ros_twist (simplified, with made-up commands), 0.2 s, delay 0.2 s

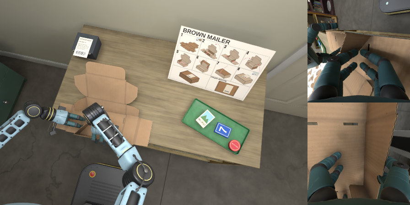R 410 -36 849, -25 0 -97, -97 -1 25, 80, tips 18 -48 131, 19 48 131, -19 48 131, -19 -48 131. L 436 86 858, 1 -71 -71, -1 71 -71, 2, tips 18 10 131, 19 -8 131, -19 -11 131, -19 10 131. Base. Camera 342 -309 1840, 27 6 -96, 21 -98 0

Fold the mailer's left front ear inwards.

right_twist: {linear: {x: 0.000, y: 0.000, z: 0.000}, angular: {x: 0.00, y: 0.00, z: 0.00}}
right_gripper: {position: 0.080}
right_thumb: {thumb_x: 0.000, thumb_y: 0.000, thumb_z: 0.000}
right_index: {index_x: 0.000, index_y: 0.000, index_z: 0.000}
right_middle: {middle_x: 0.000, middle_y: 0.000, middle_z: 0.000}
right_ring: {ring_x: 0.000, ring_y: 0.000, ring_z: 0.000}
left_twist: {linear: {x: 0.009, y: 0.041, z: -0.004}, angular: {x: 0.00, y: 0.00, z: 0.00}}
left_gripper: {position: 0.006}
left_thumb: {thumb_x: 0.000, thumb_y: 0.000, thumb_z: 0.000}
left_index: {index_x: 0.000, index_y: -0.005, index_z: 0.003}
left_middle: {middle_x: 0.000, middle_y: 0.000, middle_z: 0.000}
left_ring: {ring_x: 0.000, ring_y: 0.000, ring_z: 0.000}
cmd_vel: {linear: {x: 0.000, y: 0.000}, angular: {z: 0.00}}
